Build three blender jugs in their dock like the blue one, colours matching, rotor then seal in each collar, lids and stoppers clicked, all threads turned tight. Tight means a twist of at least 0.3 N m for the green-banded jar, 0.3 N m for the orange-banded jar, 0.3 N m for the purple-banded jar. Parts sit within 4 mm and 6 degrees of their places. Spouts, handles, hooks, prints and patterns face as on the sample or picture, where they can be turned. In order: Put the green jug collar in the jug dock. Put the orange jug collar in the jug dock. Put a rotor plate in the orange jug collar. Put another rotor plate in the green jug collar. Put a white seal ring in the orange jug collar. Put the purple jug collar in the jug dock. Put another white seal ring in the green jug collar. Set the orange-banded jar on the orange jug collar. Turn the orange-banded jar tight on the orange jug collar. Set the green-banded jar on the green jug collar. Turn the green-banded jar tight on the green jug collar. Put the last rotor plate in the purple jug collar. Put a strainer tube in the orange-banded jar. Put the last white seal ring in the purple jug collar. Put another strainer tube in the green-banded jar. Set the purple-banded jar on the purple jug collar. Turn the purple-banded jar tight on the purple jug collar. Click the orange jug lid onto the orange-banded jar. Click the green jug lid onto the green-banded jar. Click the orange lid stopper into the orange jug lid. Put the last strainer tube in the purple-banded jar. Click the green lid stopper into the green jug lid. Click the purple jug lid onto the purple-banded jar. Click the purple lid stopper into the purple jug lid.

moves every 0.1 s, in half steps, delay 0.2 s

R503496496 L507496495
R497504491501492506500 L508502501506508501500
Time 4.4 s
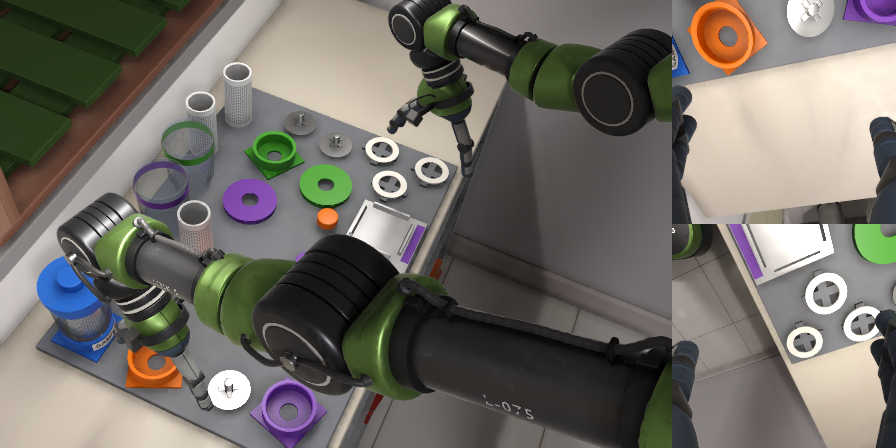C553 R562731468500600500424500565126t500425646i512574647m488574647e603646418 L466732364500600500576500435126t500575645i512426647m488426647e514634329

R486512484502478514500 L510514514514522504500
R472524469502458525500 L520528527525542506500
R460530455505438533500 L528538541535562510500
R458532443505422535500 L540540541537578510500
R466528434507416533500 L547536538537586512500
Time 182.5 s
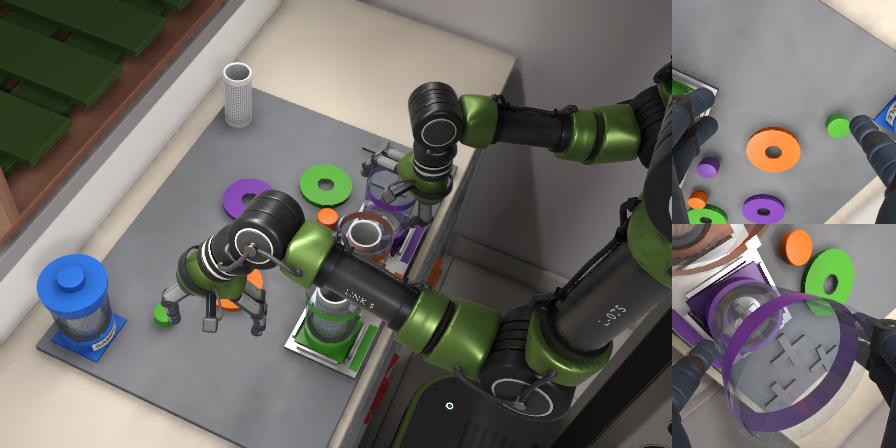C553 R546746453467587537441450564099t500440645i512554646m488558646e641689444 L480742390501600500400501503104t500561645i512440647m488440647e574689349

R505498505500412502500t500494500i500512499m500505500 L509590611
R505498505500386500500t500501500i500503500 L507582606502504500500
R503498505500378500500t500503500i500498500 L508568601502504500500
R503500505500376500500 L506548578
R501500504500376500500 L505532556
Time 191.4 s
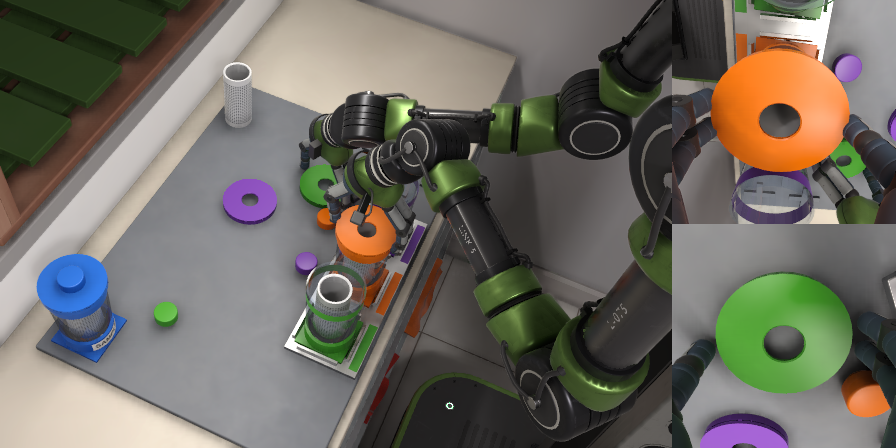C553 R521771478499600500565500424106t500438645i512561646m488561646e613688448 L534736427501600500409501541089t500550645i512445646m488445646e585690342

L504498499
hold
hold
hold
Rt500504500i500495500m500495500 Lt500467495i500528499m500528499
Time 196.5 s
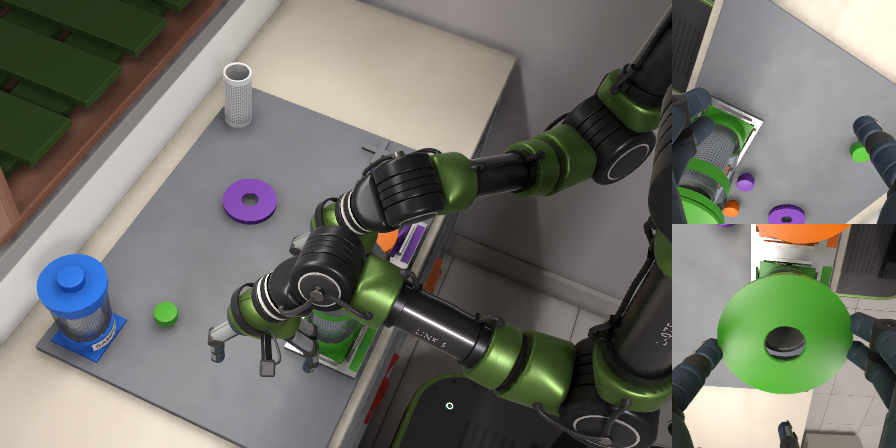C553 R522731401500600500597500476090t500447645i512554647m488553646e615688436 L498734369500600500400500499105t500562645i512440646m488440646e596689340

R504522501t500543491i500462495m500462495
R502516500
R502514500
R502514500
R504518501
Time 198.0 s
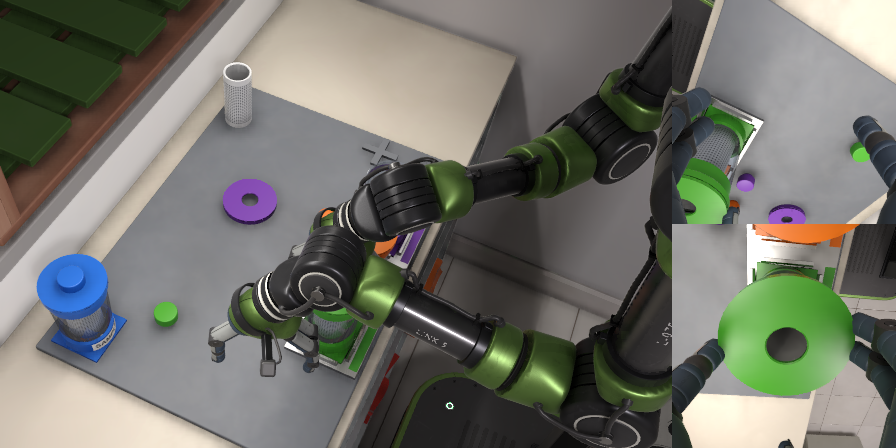C553 R522736401501600500597499476088t500448644i512554646m488554646e615689437 L498734369500600500400500499105t500562645i512440646m488440646e595689340

hold
R504502501502502502500t500533496i500472499m500472499 Lt500494500i500505500m500505500
Rt500511500i500490501m500490501 Lt500486500i500513500m500513500
R502500500502504502500t500499500i500501500m500501500 Lm500513500
Rt500498500i500502500m500502500 Lt500487500i500513500m500513500
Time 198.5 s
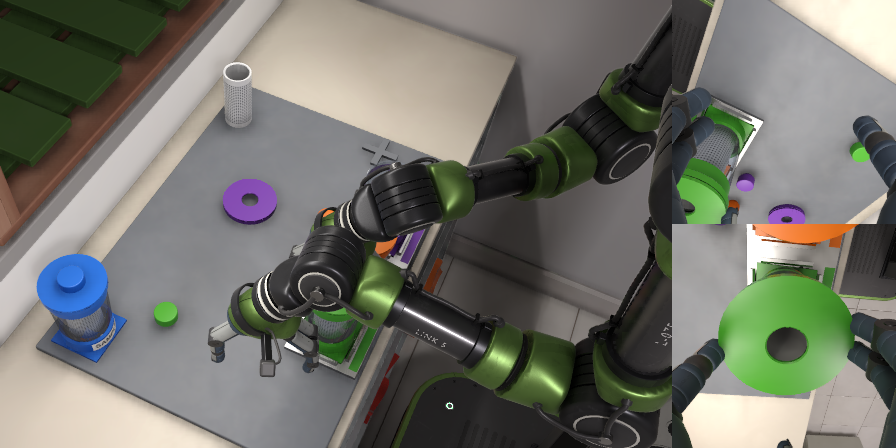C553 R523736401501600500597499476089t500448644i512554646m488554646e615688437 L498734369500600500400500499100t500559645i512442646m488442646e596689340

R502494500t500497500i500503500m500503500 Lt500487500i500513500m500513500
R504486503t500497500i500504500m500504500 L504498503t500487500i500512500m500513500
R512468516500504502500t500491500i500507500m500507500 L507494517500506500500t500488500i500512500m500512500
R521452534500510502500t500493500i500503500m500503500 L512486540500512500500t500497500i500502500m500502500
R538442567500518500500t500496501 L522472578500524500500t500492499i500506499m500506499
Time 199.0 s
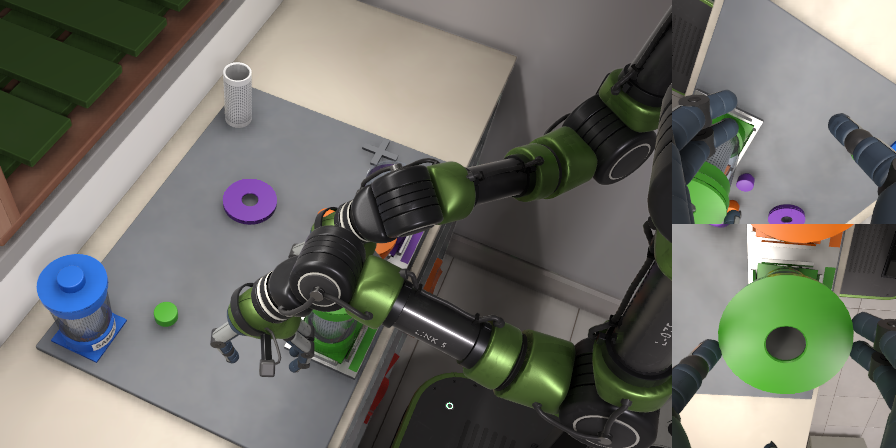C553 R523735401500600500597500474097t500444644i512558646m488558646e616689437 L498734370500600500400500500060t500538645i512461646m488462646e596689339

R552444595500526500500 L531458612500534500500t500499500i500501500m500501500
R564460617500532500500t500501501 L539446638500542500500t500493500i500505500m500505500
R569480626500536500500 L543442649500546500500t500500501i500502501m500502501
R571494631500536500500 L545444653500548500500t500495500i500504500m500503500
R571500629500536498500 L542450655500548500500t500502500i500501500m500500501
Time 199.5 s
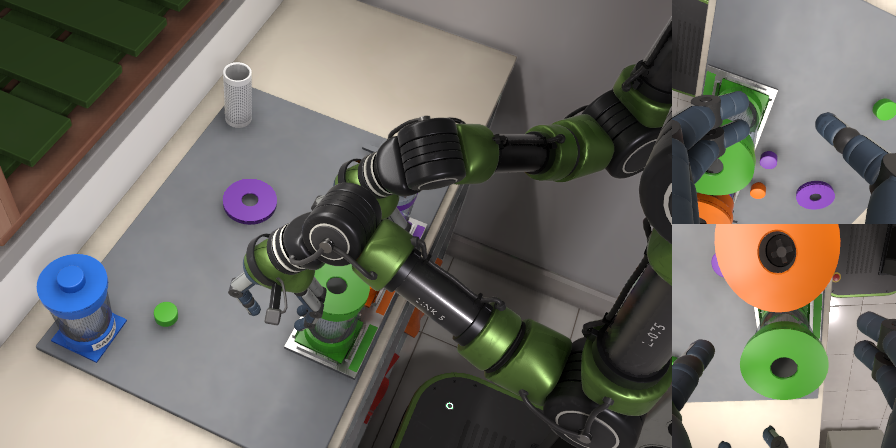C553 R532724419499600500591501458105t500438645i512560646m488560646e628690444 L503726390500600500402500522047t500531645i512467646m488468646e589690340

R571500629502536500500 L542462655502546500500t500502500
R569500626502536500500 L542476655502546498500m500499500
R567500624502536500500 L543492651502546498500
R565500616502532498500 L541506650500548498500
R550500591502526498500 L540532646502546500500
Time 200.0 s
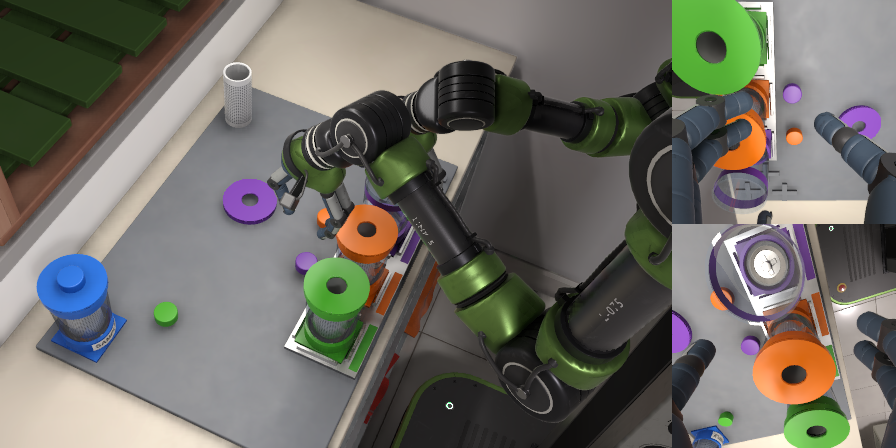C553 R548724448499600499576500435105t500439645i512560646m488560646e646689446 L513718425500600499416500555047t500532645i512469646m488468647e578689353

R537500562502518498500 L537558639502544500500
R519500531502510500500 L530592608502534500500
L521618574502524500500
L511638536
R500498498 L506642513
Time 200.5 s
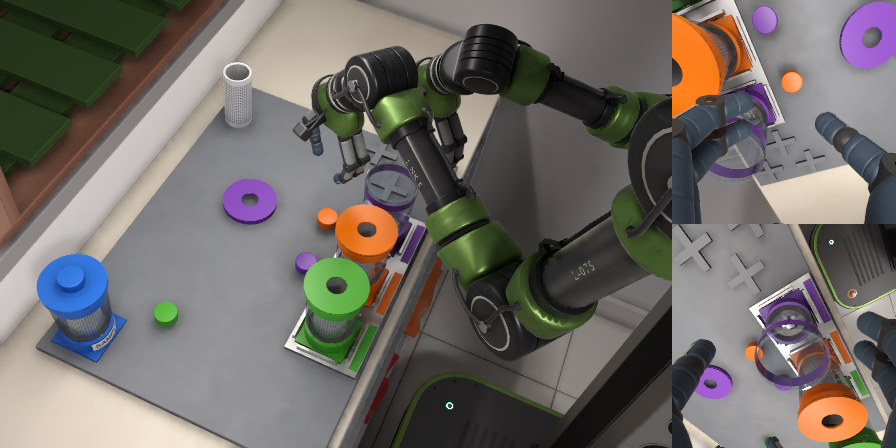C553 R557724464500600500564500423105t500439645i512560646m488560646e652687442 L521729454500600499438501579047t500532645i512469646m488468647e572686367

L502632498
L501614494
L499584496502500500500
L499554496
L500526498
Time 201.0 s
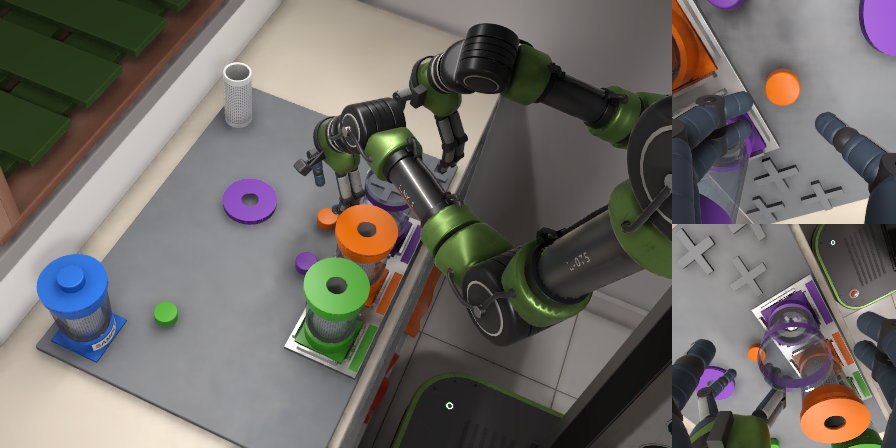C553 R557724464500600500564501423105t500439645i512560646m488560646e652687442 L522758458500600499441501581047t500532645i512469646m488468647e572685369

L501510496
hold
hold
hold
hold
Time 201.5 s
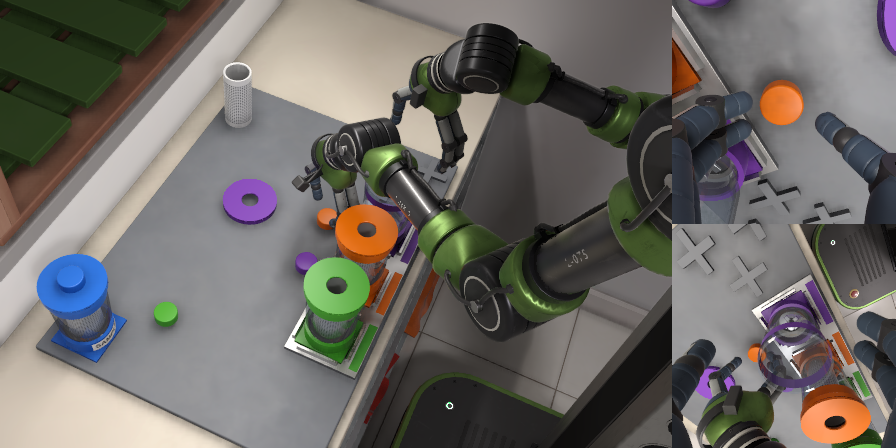C553 R557724464500600500564501423105t500439645i512560646m488560646e652687442 L522763458500600500441500581047t500532645i512469646m488468647e571685369

hold
R501500496
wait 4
R500498498e496508499 L500496500e500506500
Re494518501 Le500516498
Re490530500 Le503528494
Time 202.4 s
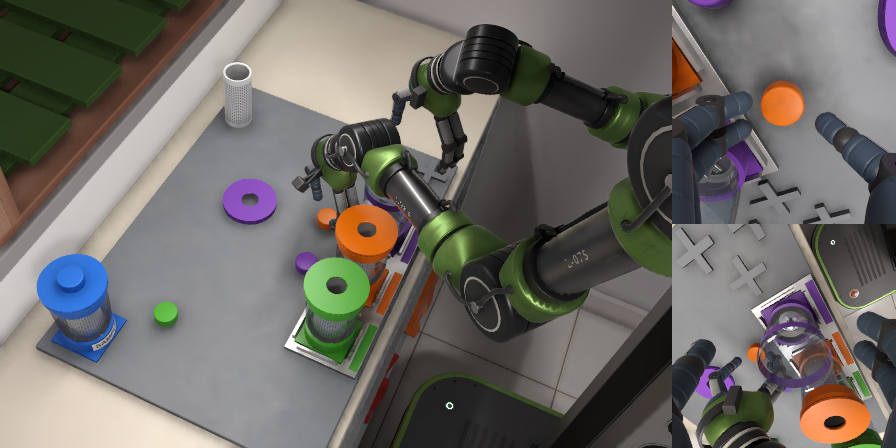C553 R556724464500600500564501423105t500439645i512560646m488560646e652688442 L522763457500600500441500581047t500532645i512469646m488468647e571685369

Re488536500 L502498498e503536492
Re488536500 L502500498e503536494
Le503528496
hold
hold
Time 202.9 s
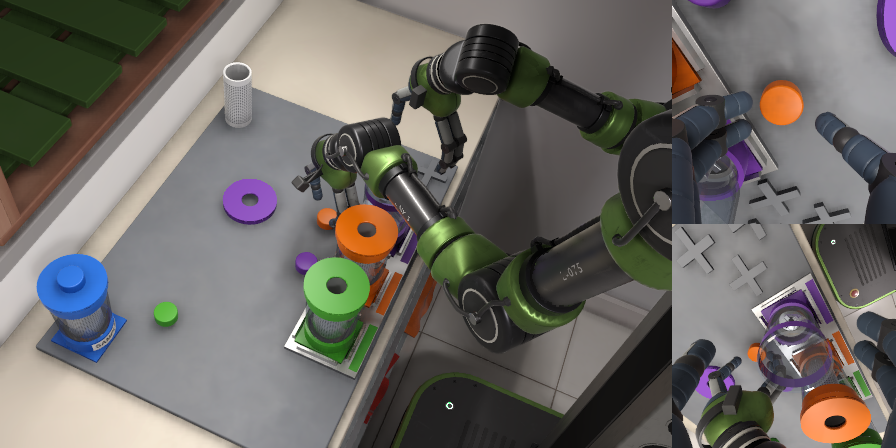C553 R556724464499600500564501423105t500439645i512560646m488560646e650694443 L522763458500600500441500581047t500532645i512469646m488468647e572692368

hold
hold
L501506496
L499514496
L499524496
R502500498 L500526498
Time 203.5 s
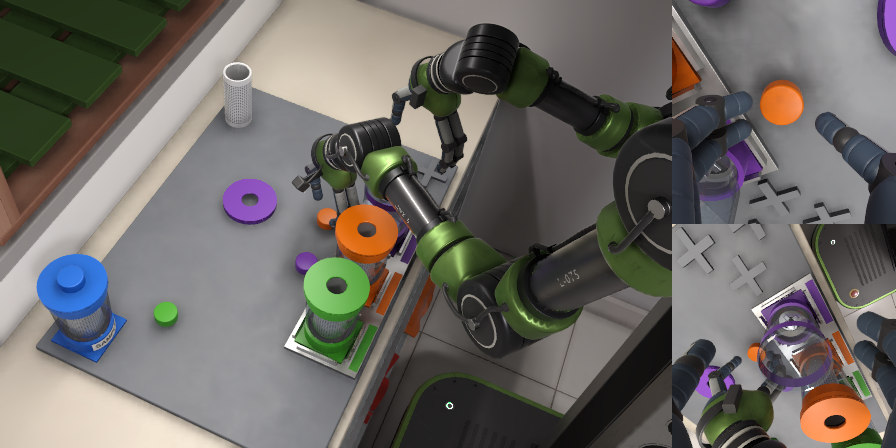C553 R556724464500600500564501423105t500439645i512560646m488560646e650695443 L522763458500600500441500581047t500532645i512469646m488468647e572693368

L502522498
L502516498
hold
hold
L500500500
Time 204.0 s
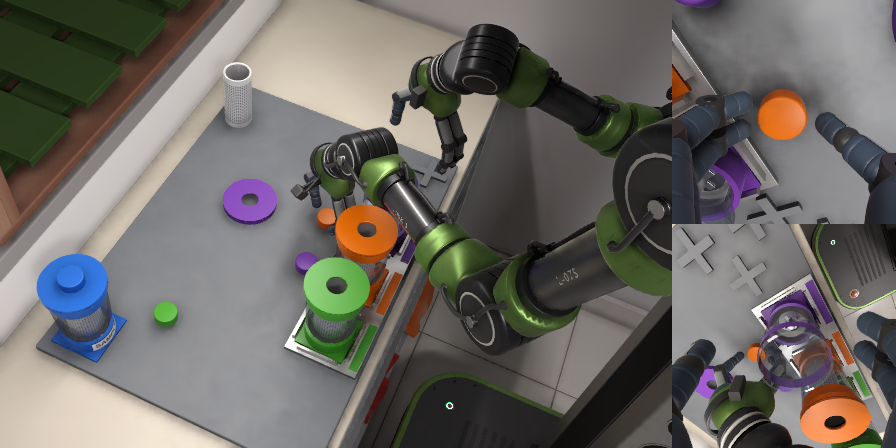C553 R556724464500600500564501423105t500439645i512560646m488560646e650695443 L521768457500600500441500581047t500532645i512469646m488468647e571693369

hold
hold
Rt500504500i500494500m500495500 Lt500496500i500504500m500504500
Rt500512500i500486500m500487500 Li500505500m500505500
Rt500512500m500487501 Lt500495500
Rt500512500i500487501m500487501 Lt500495500i500505500m500505500
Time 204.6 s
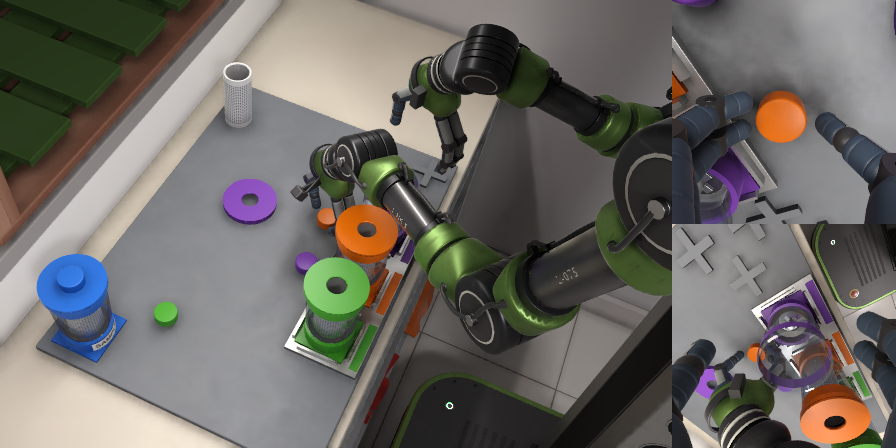C553 R556724464500600500564501423101t500440646i512558646m488558646e650695443 L521769457500600500441500581044t500531645i512470646m488469647e571693369

Rt500512500i500489500m500488500 Lt500495500i500505500m500505500
Rt500510500i500494501m500495500 Lt500496500m500505500
Rt500505500i500495500m500495500 Lt500496500i500505500m500505500
Ri500498500m500498500 Lt500499500i500501500m500501500
Rt500506499i500494499m500493499 Lt500494498i500504499m500504499
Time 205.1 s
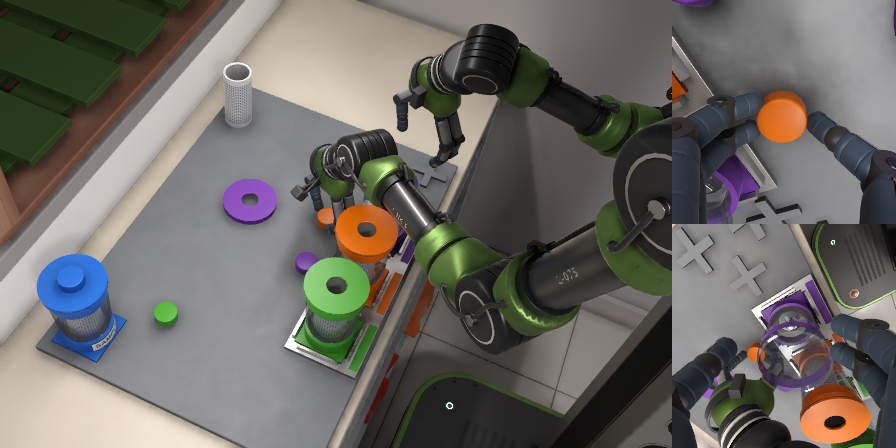C553 R556724464500600500564501423066t500458646i512541647m488542647e650695443 L521769457500600500441500581032t500525645i512476647m488476647e571693369

Rt500503500i500498500m500498500 Lt500488496i500509497m500509497
R498500500t500510499i500493500m500494500 L500498498t500484494i500512496m500512496
R484500510500498500500t500498500i500501500m500501500 L500486498m500512496
R466502523i500502500m500501500 L502470498t500485495i500513496m500513496
R432506546500496500500 L502444498
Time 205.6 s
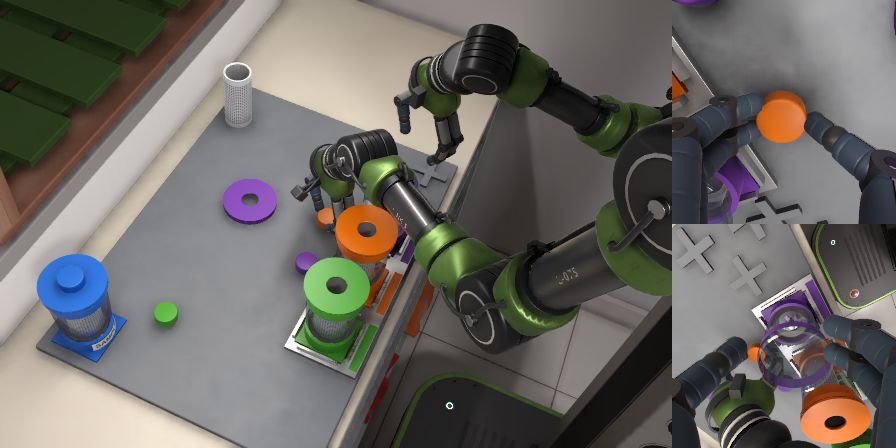C553 R556724464500600500565500424053t500466645i512535646m488536647e649695442 L521768457500600500441500581028t500523644i512478646m488477646e571693369

R400512567500494500500 L499418496
R375516584500492500500 L490388484500496498500
R366520592500490500500 L481366467500490498500
R364524594502490500500 L473358441500482498500
R363526596502490502500 L470362418500474500500
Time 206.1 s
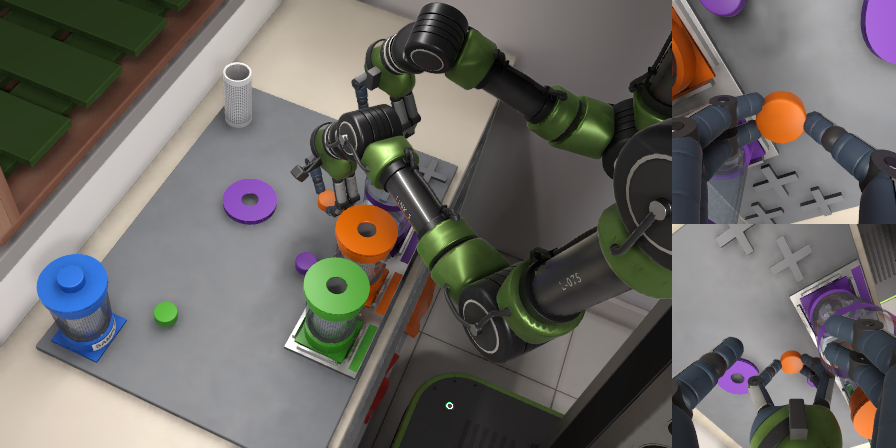C553 R534727479501600499568499427061t500460645i512538646m488538646e626697445 L520749455500600500439500579028t500522644i512478646m488477646e573694366

R364528594502490502500 L480384406498466500500
R364528594502490502500 L499408407498462500500
R364528594502490502500 L523442417498462500500
R364524594502490502500 L544470428498462500500
R368520591502490502500 L566492442498464500500
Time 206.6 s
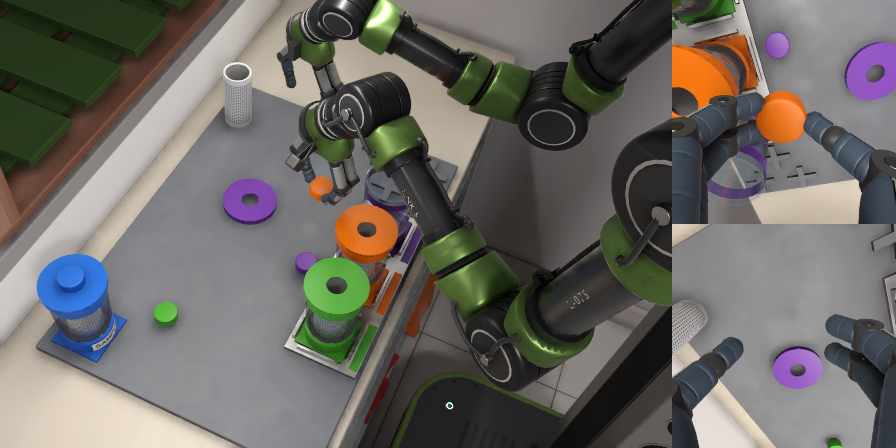C553 R504734501501600500574499432061t500460645i512538646m488538646e596690458 L517725437500600501422500563028t500522644i512478646m488477646e576696357

R377514584502492502500 L580504452500466500500
R403508566502494502500 L578510466500474500500
R432504546500496502500 L564514478500480500500
R462502522 L538510488
R485500508502498502500
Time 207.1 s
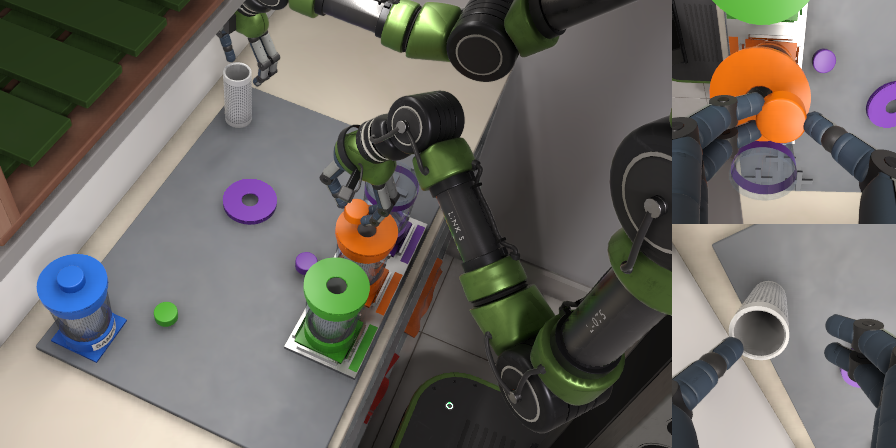C553 R479738518501600500577499437061t500460645i512538646m488538646e570671472 L532725427500600501410499543028t500522644i512478646m488477646e584697346

hold
hold
R502498498
hold
R502500498 L502502500t500478491i500519493m500519493
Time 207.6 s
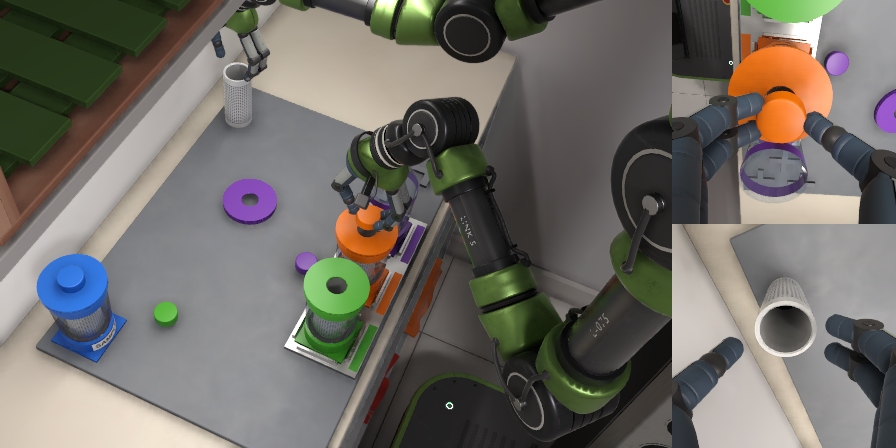C553 R477738520500600500578500437061t500460645i512538646m488538646e568668473 L534726427500600501409500541028t500522644i512478646m488477646e584697345

R502508498500500502500 L504508501498500500500t500467483i500529488m500529488
R504516499 L506516501t500466482i500530487m500529487
R504524499 L506526501m500529487
R504526499 L504528499
R502520498 L502524498
R502512498 L500516498
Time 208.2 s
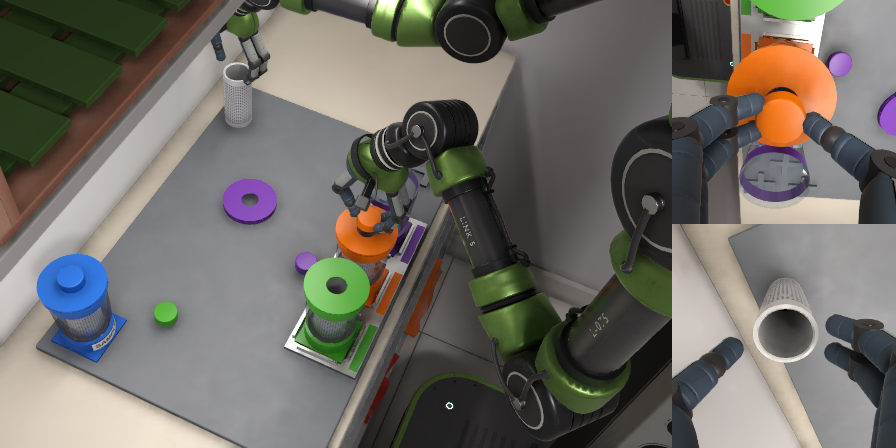C553 R477741520500600500578500437061t500460645i512538646m488538646e568668473 L534729427500600500409500541027t500521644i512478646m488478646e585697344

L500514498
R502500498 L502516498
L502522498
L502526498
L502530498t500466482i500528488m500528488
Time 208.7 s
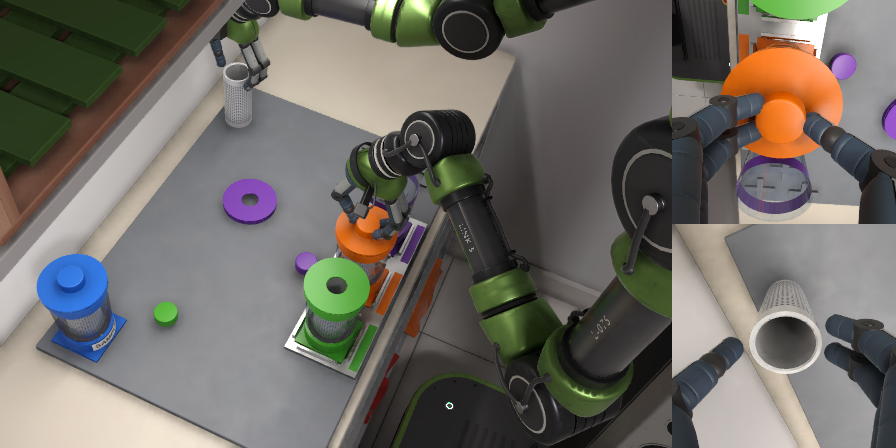C553 R477744520500600500578500437061t500460645i512538646m488538646e567667473 L534732427500600500409500541026t500521644i512478646m488478646e585697343

L502532498
L502532498
L502528498500502498500
L502520498
L505510497498504500500
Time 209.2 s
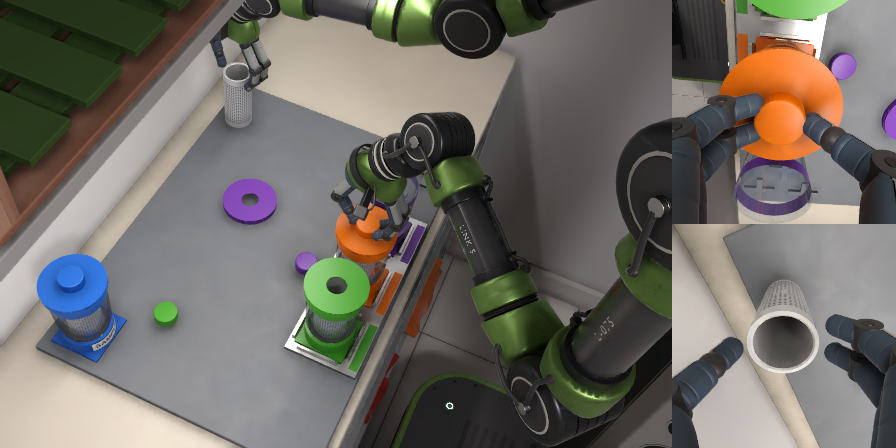C553 R477744519499600500578500437061t500460645i512538646m488538646e567666473 L534733427500600500409500541026t500521643i512478645m488477645e585697344

L504500499498504500500
L504494499500504502500
R502498498 L504488499
L504486499502502502500
hold
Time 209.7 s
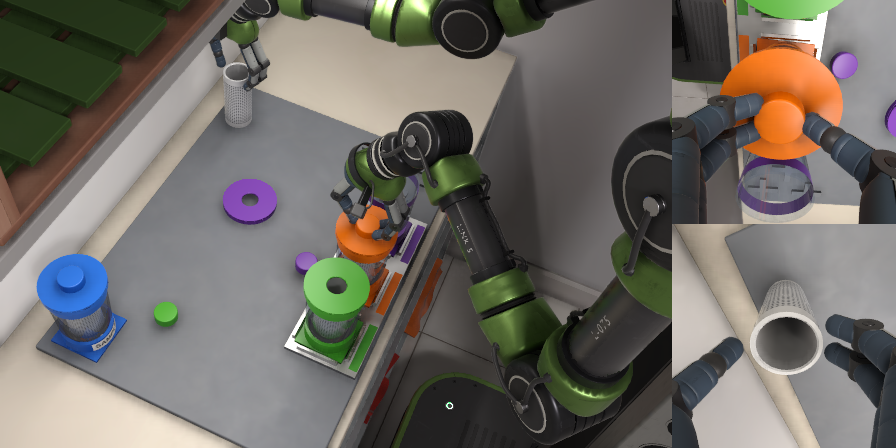C553 R477744520500600500578500437061t500460645i512538646m488538646e567667473 L534732427501600500410501543027t500521643i512477645m488477645e585697343

L502492498
hold
hold
L500500500500502500500
L500504498500504500500
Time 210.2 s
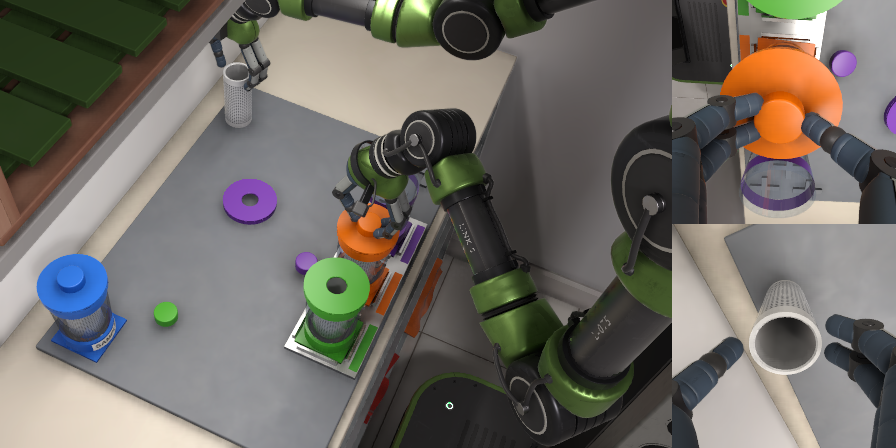C553 R477744520500600500578500437061t500460645i512538646m488538646e567667473 L534731427500600500410500544027t500521643i512477645m488477645e585697343

L500506498
L502506498
hold
hold
Rt500504500i500496500m500496500 Lt500475488i500523492m500523492
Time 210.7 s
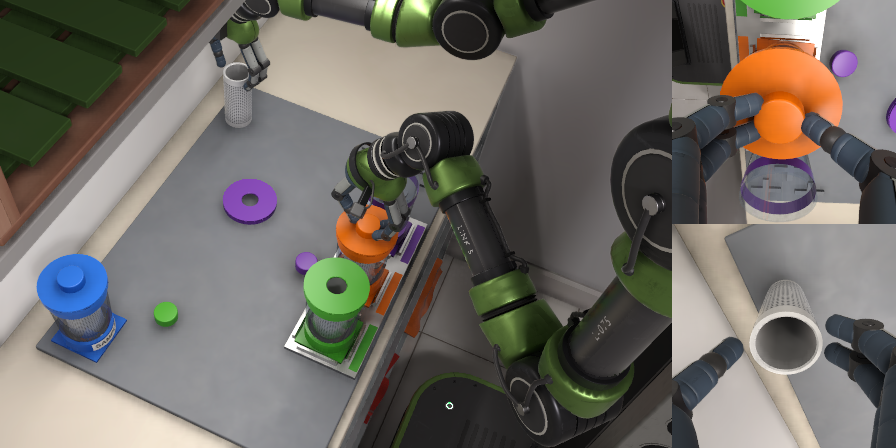C553 R477744520500600500578500437061t500460645i512538646m488538646e567667473 L534732427501600500411501545027t500521643i512477645m488477645e585697343

Rt500505500i500495500m500495500 Lt500491497i500508498m500508498
Lt500501500i500499500m500499500
Rt500505500i500495500m500495500 Lt500502500i500498500m500498500
Rt500505500i500495500m500495500 Lt500502500i500497500m500496500
Ri500495500m500495500 Lt500503500i500496500m500496500
Rt500501500i500499500m500495500 Lt500507501i500494501m500494501
